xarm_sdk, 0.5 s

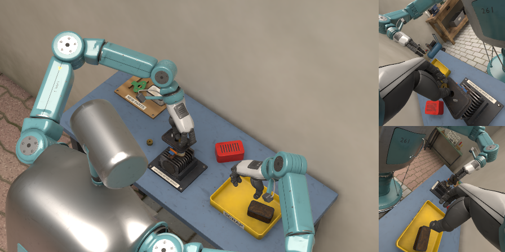R 439 -227 183, 0 1 -100, -1 100 1, 53, tips 15 13 125, 21 81 125, 4 80 126. L 453 32 167, 0 1 -100, 20 98 1, 11, tips 15 -31 124, 23 -56 125, 4 -59 125. Base. Camera -411 -739 1680, 47 41 -78, 66 -75 1
right.set_servo_cartesian([438.5, -227.1, 182.9, 179.7, 0.0, -179.7])
right.set_gripper_position(469)
right.move_thumb(14.9, 12.6, 124.5)
right.move_index(20.7, 80.6, 125.5)
right.move_middle(3.7, 80.5, 125.6)
left.set_servo_cartesian([452.9, 32.4, 166.8, 179.4, -0.1, 168.5])
left.set_gripper_position(101)
left.move_thumb(14.8, -31.3, 124.0)
left.move_index(22.7, -56.2, 125.4)
left.move_middle(3.8, -59.4, 124.7)
base.move(0.0, 0.0, 0.0)

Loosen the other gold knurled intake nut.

right.set_servo_cartesian([438.3, -227.5, 182.9, 179.7, 0.0, -179.7])
right.set_gripper_position(471)
right.move_thumb(15.0, 12.4, 124.5)
right.move_index(20.6, 80.8, 125.5)
right.move_middle(3.7, 80.6, 125.6)
left.set_servo_cartesian([454.5, 30.0, 167.6, 179.8, -0.2, 220.3])
left.set_gripper_position(0)
left.move_thumb(17.2, -51.2, 117.2)
left.move_index(20.5, -42.8, 119.9)
left.move_middle(4.5, -52.9, 122.1)
base.move(0.0, 0.2, 0.0)
